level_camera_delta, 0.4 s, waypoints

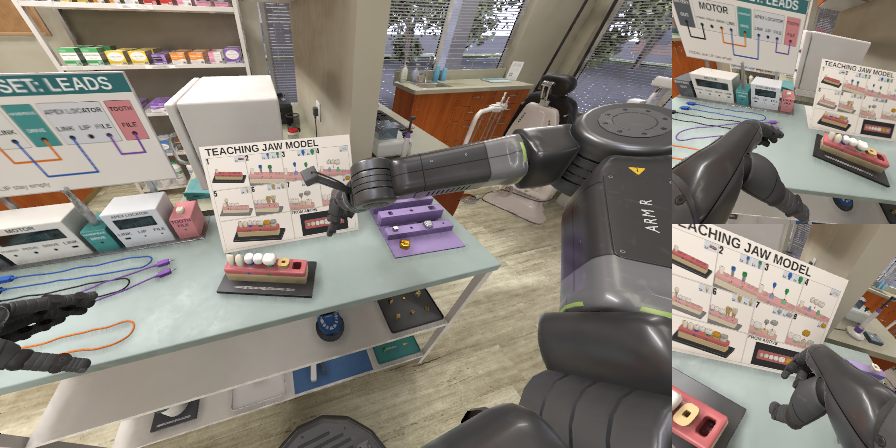R -9 375 423, -29 96 1, -1 -1 100, 24, tips 15 20 124, 15 73 125, 6 44 73, -10 40 65, -22 38 59. L -370 340 145, 58 71 41, 58 0 -81, 96, tips 15 12 123, 21 -106 124, 4 -106 125, -13 -107 122, -28 -104 102. Base. Head -21 39. Camera 513, 1 66 75, 100 -1 0

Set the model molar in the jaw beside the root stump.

R632500590499490528499t500500499i500500500m500499501r500501501l500500500 L500500499500500500500 B500500500
